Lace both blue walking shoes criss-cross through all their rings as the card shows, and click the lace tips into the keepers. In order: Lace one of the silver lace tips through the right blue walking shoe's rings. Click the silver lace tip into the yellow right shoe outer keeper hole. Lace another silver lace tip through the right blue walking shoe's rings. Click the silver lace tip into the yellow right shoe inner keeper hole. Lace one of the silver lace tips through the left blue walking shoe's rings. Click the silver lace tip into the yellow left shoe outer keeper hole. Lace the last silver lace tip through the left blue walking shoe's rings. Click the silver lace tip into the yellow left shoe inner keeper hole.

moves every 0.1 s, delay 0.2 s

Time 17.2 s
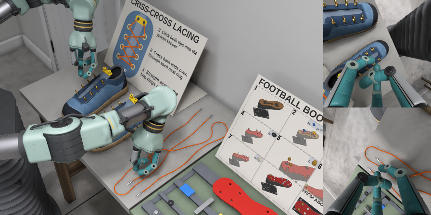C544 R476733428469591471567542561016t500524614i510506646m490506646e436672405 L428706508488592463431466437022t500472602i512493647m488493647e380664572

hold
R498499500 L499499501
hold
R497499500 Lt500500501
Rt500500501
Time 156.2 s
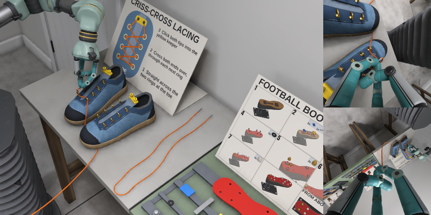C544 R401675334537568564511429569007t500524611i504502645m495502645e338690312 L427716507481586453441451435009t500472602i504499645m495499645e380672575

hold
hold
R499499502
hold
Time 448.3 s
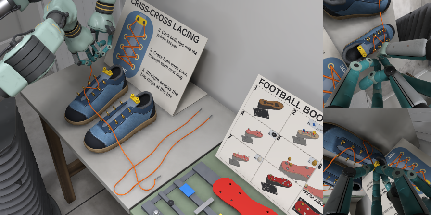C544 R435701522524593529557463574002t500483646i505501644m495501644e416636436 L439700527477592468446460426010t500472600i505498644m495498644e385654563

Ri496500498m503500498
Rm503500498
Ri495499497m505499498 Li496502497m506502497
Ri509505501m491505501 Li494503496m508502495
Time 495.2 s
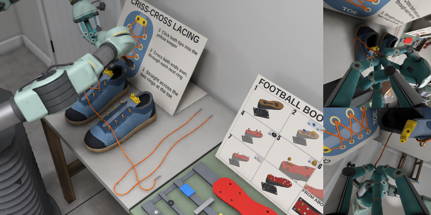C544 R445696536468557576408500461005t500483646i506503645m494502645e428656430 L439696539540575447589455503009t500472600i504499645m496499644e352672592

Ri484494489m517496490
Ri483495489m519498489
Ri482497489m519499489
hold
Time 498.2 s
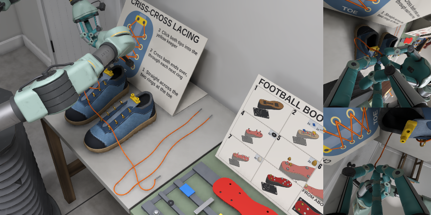C544 R445696536468557576408501461004t500483646i506502645m494502645e428656430 L439696539539575447589455503020t500472601i511495645m487494647e352672592

Lt500500498
hold
Li499500500
hold
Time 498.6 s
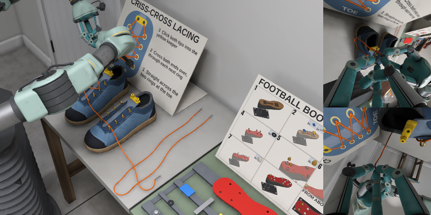C544 R445696536468557576408500461004t500483646i506502645m494502645e428656430 L439696539540575447589455503022t500472600i512494647m487493647e352672592

hold
Rt500502500i496500497m504500497 Lt500500501
Rt500511499i492499495m506499495 Lt500500502
Ri489499493m508500494
Ri486498491m512499492
Ri484498490m516498491
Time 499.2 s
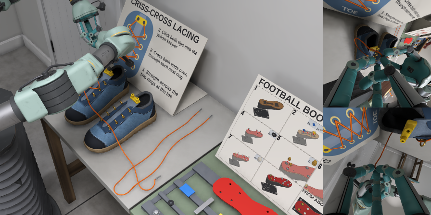C544 R445696536468557576408500461002t500486646i506502645m494502644e428656430 L439696539540575447589455503021t500472601i512493647m488493647e352672592

Ri482497489m517498490
Rm517499491 Lt500500499
hold
Lt500500499
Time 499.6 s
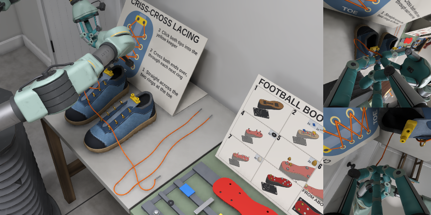C544 R445696536468557576408500461000t500492646i506503644m493503644e428656430 L439696539540575447589455503021t500472602i512493647m488493647e352672592

hold
Lt500500501
hold
hold
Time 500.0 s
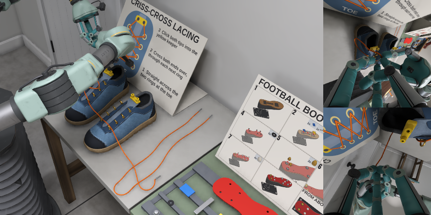C544 R445696536468557576408500461000t500492646i506503644m493503644e428656430 L439696539540575447589455503021t500472601i512493647m488493647e352672592

hold
Lt500500501
hold
Lt500500499
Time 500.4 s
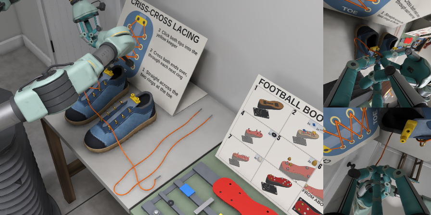C544 R445696536468557576408500461000t500491646i506503644m493503645e428656430 L439696539540575447589455503021t500472602i512493647m488493647e352672592

L498498499t500500498
L495497500
L491496502501501499500
R499498498501499499500 L487494503503503497500t500500501
R499499498502497497500 L485495502506507494500
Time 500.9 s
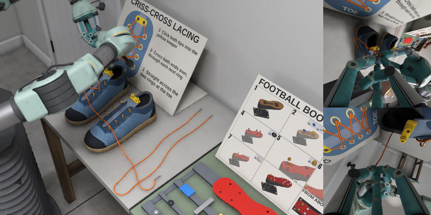C544 R445696536468557576408500461000t500491646i506504644m493503645e428656430 L439696539540575447589455503021t500472601i512493647m488493647e352672592

R499499496505493493500 L486496499509513490500t500500502
R500500495508488489500 L489499496512517487500
R501500494511484485500 L491501495515520484500
R500500494513481482500 L492503494516522483500t500500498
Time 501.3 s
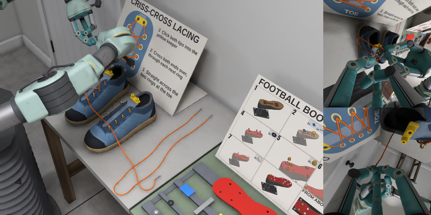C544 R445696536467556576410506457000t500491646i506504644m493503645e429657430 L434695540540575448585448491021t500472602i512493647m488493647e348672594

R500501493515480481500 L492504494517523483500
R500502492516479480500 L491505494517523483500
R501502492517480480500 L491505494517522483500e493499502
R501502491517480480500 L490506493517522484500t500500501
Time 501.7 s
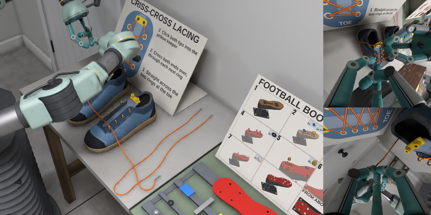C544 R446696534462553576422527443000t500491646i506504644m493503645e430662429 L432696539542576451571438465021t500472601i512493647m488493647e346673595

R500503491517481480500 L490506493517522484500
R500504491518481480500 L490507493517523484500t500500502
R500505491518481480500 L490508493517523485500
R500505491519481480500 L490508493518523485500
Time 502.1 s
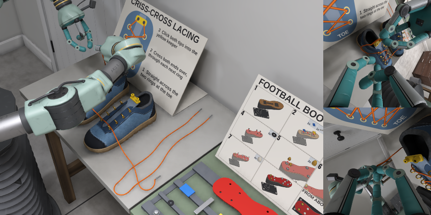C544 R446698531456547576449557435000t500491646i505504644m493503645e432668428 L429698537546577455542437435021t500472602i512493647m488493647e343672595

R500506491519482480500 L489508493518523485500
R500507490520483480500 L489507494518523485500t500500498
R500507491520483480500 L490507494518523486500
R500508491520483480500 L490507494519523486500
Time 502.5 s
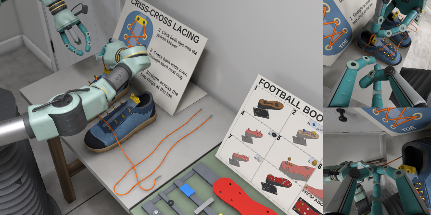C544 R446700529450542575479579442000t500491646i505504644m493503645e433674428 L426702535548577459512448416021t500472603i512493647m488493647e341673596

R499509492520484481500 L490508494519523486500
R499511492519486483500 L490507494519523486500t500500501
R499510492516489486500 L491506495519523487500
R499508493511492490500 L492505495519522488500
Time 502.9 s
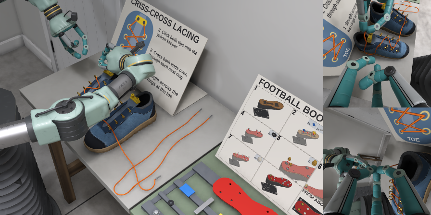C544 R447703527444537574508591460000t500491646i505504644m493503645e433680429 L423705534550578462481467407021t500472601i512493647m488493647e338674597

R499504495 L492505495519521488500t500500501
R498502497 L492504495517519490500
L493503496513515492500t500500499
L495501497508510495500t500500498
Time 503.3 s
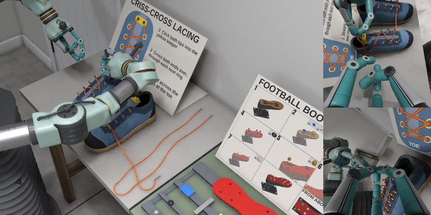C544 R447705525442534574520594472000t500491646i505504644m493503645e433684429 L421707533552578465457489410021t500472602i512493647m488493647e337674597

hold
L498499498
Lt500500501
hold
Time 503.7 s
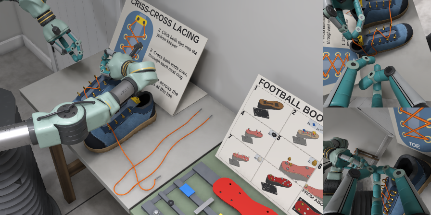C544 R447706525442534574521594473000t500491646i505504644m493503645e433684430 L419708532554578467445503417021t500472601i512493647m488493647e336674597

Lt500500502
hold
hold
Lt500500498
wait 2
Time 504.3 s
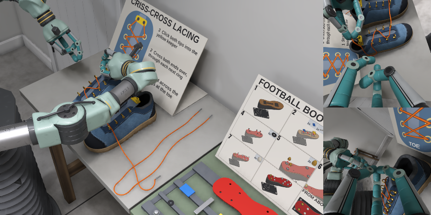C544 R447706525442534574521594473000t500491646i505504644m493503645e433684430 L419708532553578467444503417021t500472603i512493647m488493647e336674597

hold
Lt500500501
hold
Lt500500502
Lt500500501
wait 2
Lt500500499
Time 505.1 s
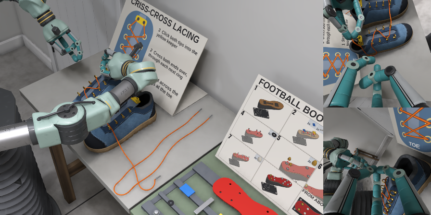C544 R447706525442534574521594473000t500491646i505504644m493503645e433684430 L419708532553578467444503417021t500472602i512493647m488493647e336674597

R497498498 Lt500500498
R497499498
R498500498501500499500
R498502499501500498500 Lt500500501
R499504499500500496500
